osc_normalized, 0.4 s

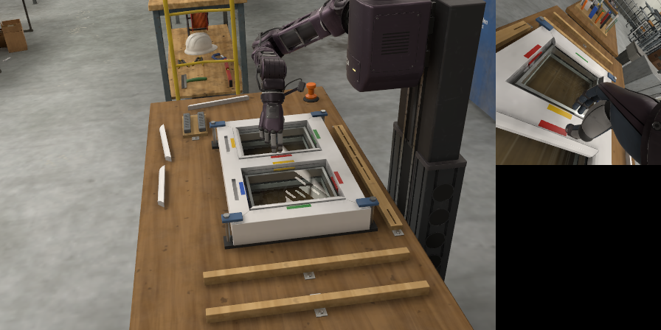R 320 0 965, -3 -16 -99, 21 96 -16, 26, tips 13 20 104, 20 59 105, 5 59 105, -8 34 55, -18 33 50. Base. Camera 509 1257 1675, -7 -85 -52, -99 11 -5

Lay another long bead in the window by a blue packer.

[0.154, -0.662, 0.001, -0.001, 0.008, -0.814, 0.30, 0.000, 0.007, -0.001, 0.000, 0.000, 0.000, 0.000, 0.000, 0.000, 0.000, 0.000, 0.000, -0.001, 0.007, 0.000, 0.000, 0.000, 0.000]
